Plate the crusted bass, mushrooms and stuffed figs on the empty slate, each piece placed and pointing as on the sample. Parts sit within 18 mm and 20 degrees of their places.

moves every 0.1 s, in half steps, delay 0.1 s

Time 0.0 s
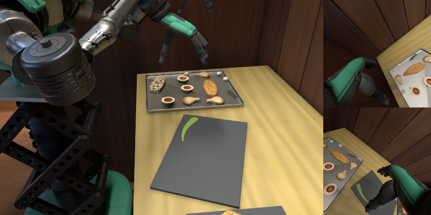C531 R511570432500600501600500505096t515488623i521606624m504606625r487607622l472604602e456543353 L529556524500600500400500494096t515512623i521394624m504394625r487393622l472396602e459575542

hold
B500498496
B500494486
R499500498 B499487472
L500498494 B498481459
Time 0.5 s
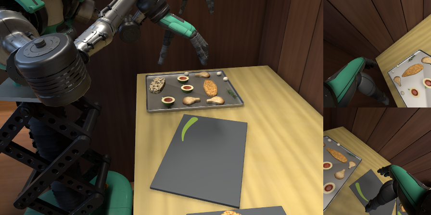C531 R510570426500600500600500501096t515488623i521606624m504606625r487607622l472604602e452543348 L531556517500600499400500498096t515512623i521394624m504394625r487393622l472396602e462575537

B497475447
B496471436
B495467428
B495465423
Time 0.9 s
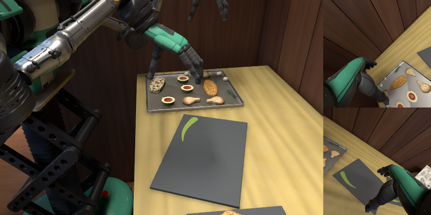C531 R501570394500600500599500484096t515488623i521606624m504606625r487607622l472604602e430543328 L537556480500600499401500516096t515512623i521394624m504394625r487393622l472396602e473575512

B495464421
B495465422
B496466426
B496469432
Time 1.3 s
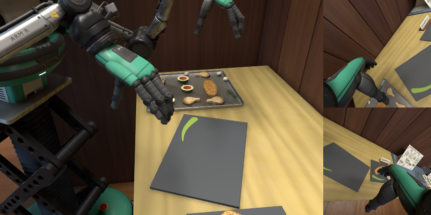C531 R481570357500600501593500462096t515488623i521606624m504606625r487607622l472604602e397543309 L536556433500600500407500537096t515512623i521394624m504394625r487393622l472396602e480575479

B497473441
B498478452
B499484466
B499491480
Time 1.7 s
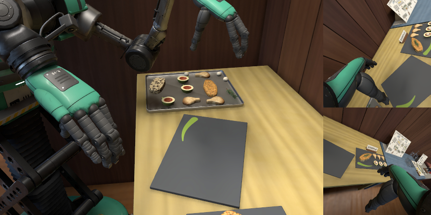C531 R465570337500600501587500450096t515488623i521606624m504606625r487607622l472604602e379543301 L530556405500600500413500549096t515512623i521394624m504394625r487393622l472396602e481575460

hold
hold
hold
hold
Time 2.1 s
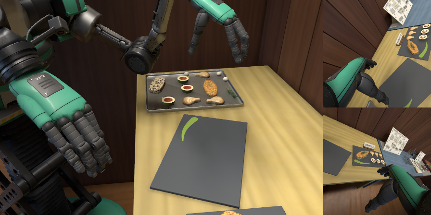C531 R463570335500600501586500448096t515488623i521606624m504606625r487607622l472604602e373543300 L529556401500600500414500551096t515512623i521394624m504394625r487393622l472396602e481575455

hold
hold
hold
hold
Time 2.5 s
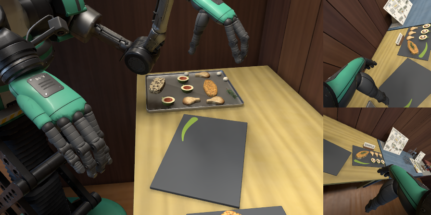C531 R463570334500600501586500448096t515488623i521606624m504606625r487607622l472604602e373543300 L529556401500600500414500551096t515512623i521394624m504394625r487393622l472396602e481575455

hold
Li501500500r500507501l500501501
Li502500500m501500500r500533498l502518507
Lm502500500r502561474l505549500
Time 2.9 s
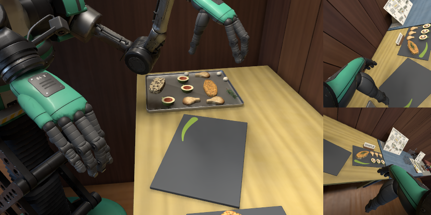C531 R463570335500600501586500448096t515488623i521606624m504606625r487607622l472604602e373543300 L529556401500600500414500551096t515512623i522395624m504394625r487407623l472401605e481575455

Li502500500r502553453l507561474
Lr504527453l505541452
Ll503514463
Lr500501492l500500484
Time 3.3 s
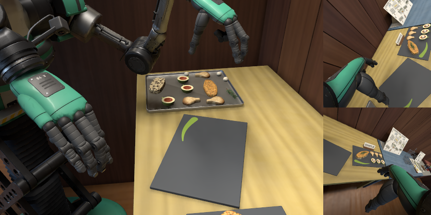C531 R463570335500600501586500448096t515488623i521606624m504606625r487607622l472604602e373543300 L529556401500600500414500551096t515512623i524395624m506394625r490460571l479462565e481575455

Lr500500498l500499496
R497500497 L500506506t500495501i500508501m500505500r500500496l500499496
R491500488 L502520521500498500500t500490501i500514501m500511500
R485498478 L505536543500496500500t500489501i500513500m500512500
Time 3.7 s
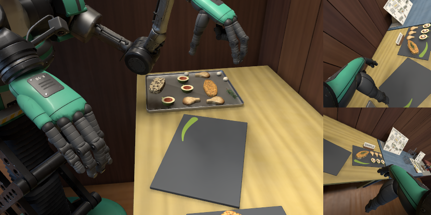C531 R462570334500600501586500448096t515488623i521606624m504606625r487607622l472604602e372543300 L529558403500600500414500551090t515507624i524404626m506400625r490460566l478461560e480577456

R481498469 L502550568500492500500t500487500i500511500m500512500
R480498467 L499556589500490500500t500489500i500505500m500510500
R482498471 L495554599500490500500t500495500i500503500m500505500
R486500482 L492548603501492502500t500498500m500501500e463532597
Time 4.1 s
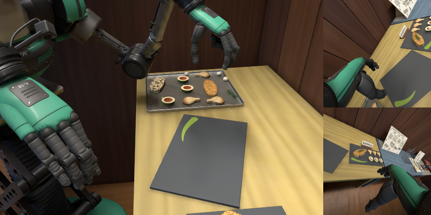C531 R459570327500600501586500448096t515488623i521606624m504606625r487607622l472604602e364542299 L529569419500600499411501545065t515493624i524413625m506413625r490460566l478461559e473586469

R493500492 L488544604503492501500t500494500i500504500m500502500r500499499l501500499e465514622
L485540603503490501500t500498500i500501500m500501500r500499500l501500500e457500636
L481538603500490500500m501501500e445494632
L476534602498492501500t500502500r500500501l500500501e431502603
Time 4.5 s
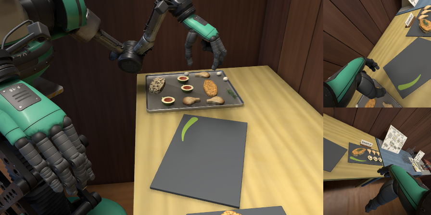C531 R458570326500600501586500449096t515488623i521606624m504606625r487607622l472604602e363542299 L526576438500600500408500540061t515490624i524416625m506414625r490460566l479461559e467588489

L472534602501494502500i500499500e423520565
L467532600501492502500
L464534598501492502500
L462536597501492502500
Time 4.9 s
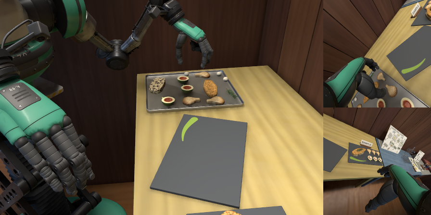C531 R458570326500600501586500448096t515488623i521606624m504606625r487607622l472604602e363542299 L518584461501600499406501535063t515492624i524415625m507414625r490460566l479461560e446593506

R500500500 L457538597501492502500
L452538595501492502500
L449540592501494502500
L445544589501494502500
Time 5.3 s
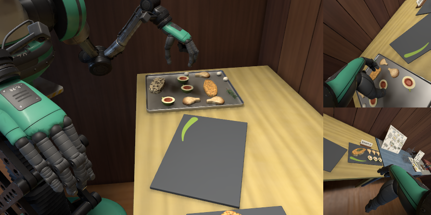C531 R458570326500600501586500448096t515488623i521606624m504606625r487607622l472604602e363542299 L509591481500600499405501530063t515492624i524415625m507414625r490460566l479461560e426599506

L443548583501492502500
L441556578501492502500
L441566569503492501500e387492483
L447568556502494499500e395484484
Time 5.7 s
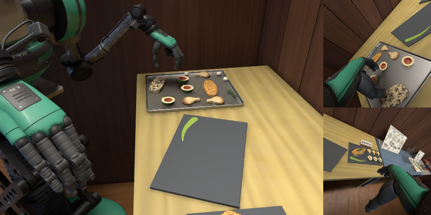C531 R458570326500600501586500448096t515488623i521606624m504606625r487607622l472604602e363542299 L497603497500600500403500525063t515492624i524415625m507414625r490460566l479461560e405600501

L454560542500494500500
L469548525
L486534512
L497520503
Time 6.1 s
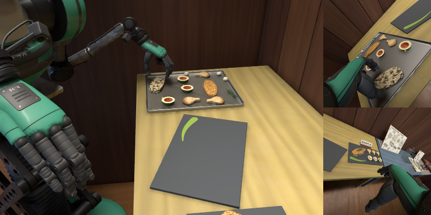C531 R458570326500600501586500448096t515488623i521606624m504606625r487607622l472604602e363542299 L490612503500600500403500522063t515492624i524415625m507414625r490460566l479461560e393599497

hold
hold
hold
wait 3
L499498498
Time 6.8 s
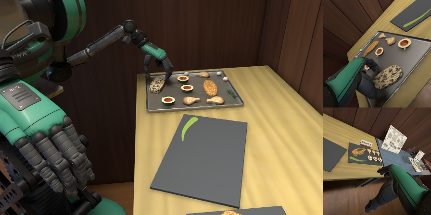C531 R458570326500600501586500448096t515488623i521606624m504606625r487607622l472604602e363542299 L490614503500600500403500522063t515492624i524415625m507414625r490460566l479461560e392599496

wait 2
L500500500
L502502499
L506506498500508500500
L511512496500516500500
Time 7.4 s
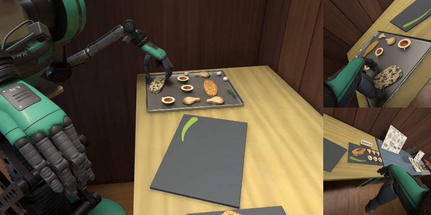C531 R458570326500600501586500448096t515488623i521606624m504606625r487607622l472604602e363542299 L490614503500600500403500522063t515492624i524415625m507414625r490460566l479461560e392599496

L509520496
L506528498e491492506
L499530498500502500500e481486507
L498528501e482486509
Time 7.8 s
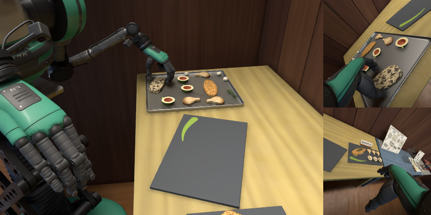C531 R458570326500600501586500448096t515488623i521606624m504606625r487607622l472604602e363542299 L491619502500600500404500529063t515492624i524415625m507414625r490460566l479461560e391597499

L498524501e485488510
L500522500e487490512
Le492492507
Lm500500501
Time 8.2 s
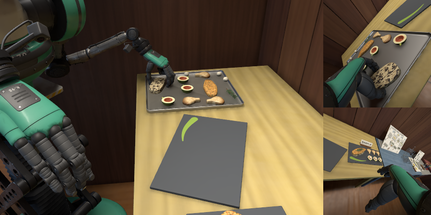C531 R458570326500600501586500448096t515488623i521606624m504606625r487607622l472604602e363542299 L491622502500600500405500530063t515493624i524415625m507415625r490460566l479461560e389595501

Lm500500501
hold
Lt500496500i500502500m500502501
L494508502t500491500i500508500m500508500e490494502
L491498504t500487500i500512500m500512500e485486510
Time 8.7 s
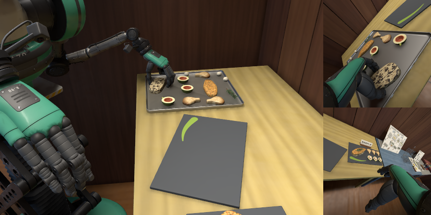C531 R458570326500600501586500448096t515488623i521606624m504606625r487607622l472604602e363542299 L491622502500600500405500530063t515493624i524415625m506415625r490460566l479461560e389595501

L491496506t501499500i500512500e488488509
Lt501499500i500501500m500499500e495496504
Lt501492500i499500500m500497500r500500498l500500499
Lt501485499i499500499m500500499r500500497l501500497
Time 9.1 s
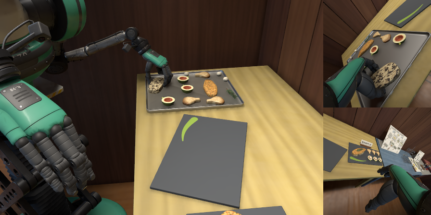C531 R458570326500600501586500448096t515488623i521606624m504606625r487607622l472604602e363542299 L490621502500600500405500530051t515490624i524424626m506424625r490460566l479461560e388593503

Lt500488499i499504499r500500497
Lt500489499i499510499m500506499r500500497l501500497
Lr500500497
Lm500506499r500500497l500500498
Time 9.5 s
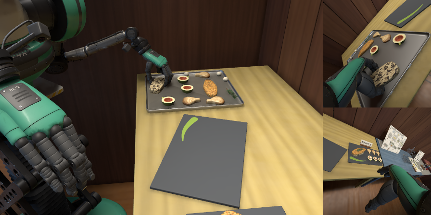C531 R458570326500600501586500448096t515488623i521606624m504606625r487607622l472604602e363542299 L490621502500600500405500530046t514484624i523422625m506423625r490460562l479461556e388593503

Lt501489498r500500497l500500498
Li500507499m500503499l500499498
Lt501488498i500508499m500504500r500499497l500499498
hold
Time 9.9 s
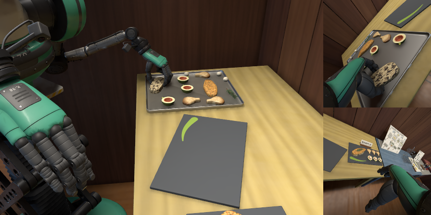C531 R458570326500600501586500448096t515488623i521606624m504606625r487607622l472604602e363542299 L490621502500600500405500530043t514483624i524424625m507425624r490460559l479460554e388593503

L501488502e500494511
L499468503r499499499l500499499e499478530
L507446495500498500500e508474542
L520430479500494500500e532486541
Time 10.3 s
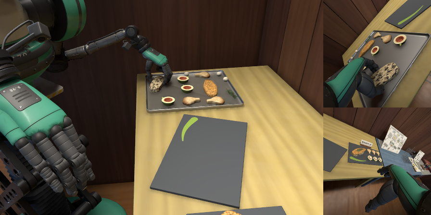C531 R458570326500600501586500448096t515488623i521606624m504606625r487607622l472604602e363542299 L490617502500600500405500530041t514482624i524426625m507426625r490459557l478459552e388590508

L539436456500488500500t502489499i499507499m499505499r500499499l500499499
L555462433500484500500
L563484414500482500500
L562494408500480500500
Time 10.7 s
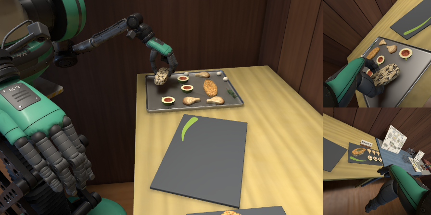C531 R458570326500600501586500448096t515488623i521606624m504606625r487607622l472604602e363542299 L499607492500600500402500521039t515481624i524426625m506427625r490458556l478458551e402592513

L558496408500480500500
L554498405500482500500
L551498402500482500500
L549498401500480500500
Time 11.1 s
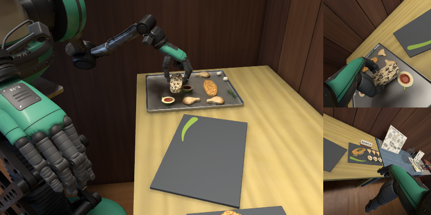C531 R458570326500600500586500448096t515488623i521606624m504606625r487607622l472604602e363542299 L510607475499600500400499509039t515481624i524427625m506427625r490458556l478458551e418594513

L546498400499480498500
L543498397499482498500
L538500396500482500500t500489498i500507499r500499500
L536502395500480500500
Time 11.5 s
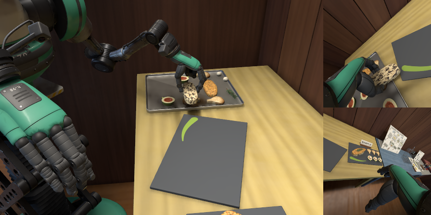C531 R458570326500600500586500448096t515488623i521606624m504606625r487607622l472604602e363542299 L520607455500600500400500495039t515481624i524427625m506427625r490458556l478458551e440596506

L535506393499478498500
L533512394499478498500
L528516403499480498500e536512397
L519518419499484498500
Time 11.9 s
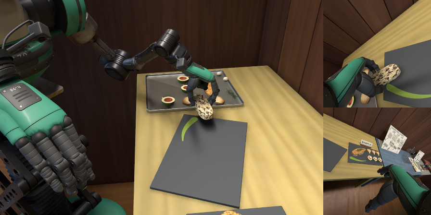C531 R458570326500600500586500448096t515488623i521606624m504606625r487607622l472604602e363542299 L528609433500600500402500480038t514480624i524427626m506427625r490457556l478458551e456597488

L512520444499488498500
L505520474
L500516496498498501500
L499508503
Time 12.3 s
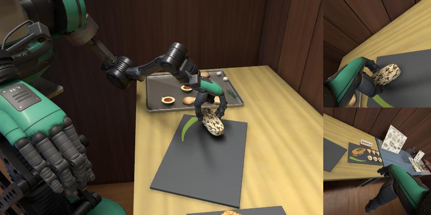C531 R458570326500600501586500448096t515488623i521606624m504606625r487607622l472604602e363542299 L531613421500600501404500471038t514480624i524427626m506427625r490457556l478458551e459599475

hold
hold
hold
hold
L498514501500494500500
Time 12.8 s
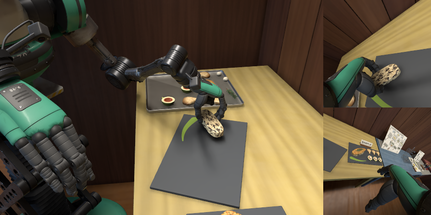C531 R458570326500600501586500448096t515488623i521606624m504606625r487607622l472604602e363542299 L531614421500600500404500471038t514480624i524427626m506427625r490457556l478458551e458599476

L496530500500488500500t501492499i499505499m500503499
L495532498500488500500t500497500i500502500m500501500
L499522498t500501500i500499500m500499500
L500510500t500501500
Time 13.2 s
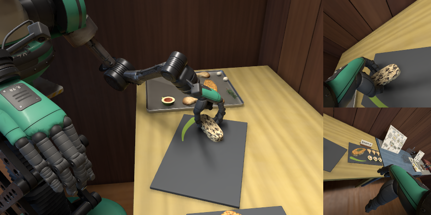C531 R458570326500600501586500448096t515488623i521606624m504606625r487607622l472604602e363542299 L530619421500600500406500465039t514481624i524427626m506427625r490457556l478458551e457600475

Lt500501500i500498500m500498500
Lt500502500i500498500m500497500
Lt500505500i500494500m500494500r500501501l500501501
Lt501509500i500491500m500491500r500500503l500500503
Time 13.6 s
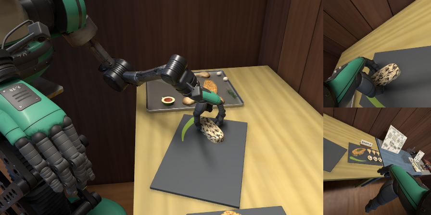C531 R458570326500600501586500448096t515488623i521606624m504606625r487607622l472604602e363542299 L530620421500600500407500464046t514484625i524424626m506424625r490457556l478458551e456600475

Lt501506500r500501504l500501504
Lr500503504l501502506
L500486500r500502504
L500466500r500502504l500500502
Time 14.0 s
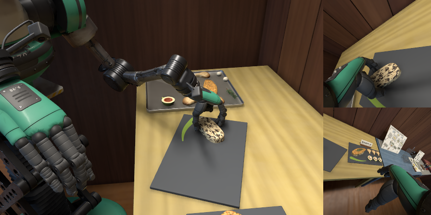C531 R458570326500600501586500448096t515488623i521606624m504606625r487607622l472604602e363542299 L530620421500600500407500464060t514491625i524416626m506416625r490460561l478460557e456600474

L504446516500502500500r500500502l500500502
L507434538500506500500t501501500i499499500m500499500r500500502
L512448568500510500500t501502500i499498500m500498500
L518472592500514500500i500498500r500500502l501501501
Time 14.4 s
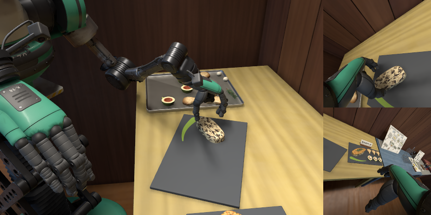C531 R458570326500600501586500448096t515488623i521606624m504606625r487607622l472604602e363542299 L531610424500600500406500466061t515491625i524415626m506415625r490460564l478460559e459598476

L519494607501516502500t500501500
L520498608500516500500
L519500607500516500500r500499500e470484581
L519500607500516500500e467482574
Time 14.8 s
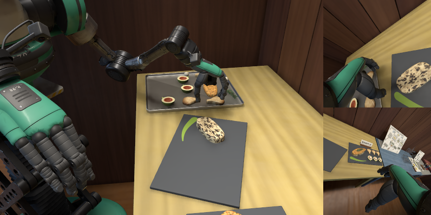C531 R458570326500600501586500448096t515488623i521606624m504606625r487607622l472604602e363542299 L535607445500600500403500476064t515493625i524414626m506414625r490460566l479461560e455597491

L522500608500516500500
L522504608500516500500
L520508608500516500500
L519512607500516500500
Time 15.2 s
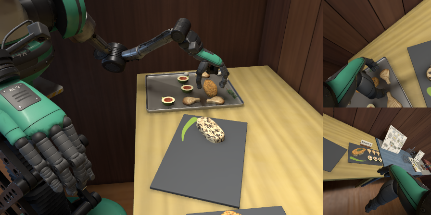C531 R458570326500600501586500448096t515488623i521606624m504606625r487607622l472604602e363542299 L539607470500600500401500490064t515493625i524413626m506414625r490460566l479461560e446593506

L517512597500514500500
L514512578500512500500
L509514550
L504516522501502497500
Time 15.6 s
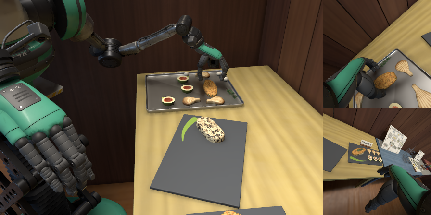C531 R458570326500600501586500448096t515488623i521606624m504606625r487607622l472604602e363542299 L542610488499600500400499499064t515493625i524413626m506414625r490460566l479461560e442591511

L500514504
hold
L500502500
L500500500
